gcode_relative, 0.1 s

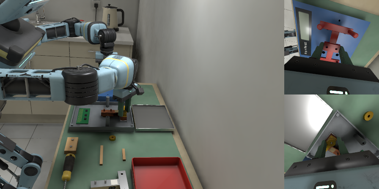R 559 -32 869, 0 1 -100, -65 -76 -1, 36. L 482 271 916, 1 0 -100, 100 -1 1, 50. Base. Camera 465 -927 1393, 16 89 -43, 99 -14 9

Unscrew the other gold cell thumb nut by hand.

T1 G91 G1 X0.0 Y-0.1 Z-0.3 A0.1 B-0.1 C-12.7 S35.7
T2 G91 G1 X0.0 Y0.0 Z0.0 A0.0 B0.0 C0.0 S39.7
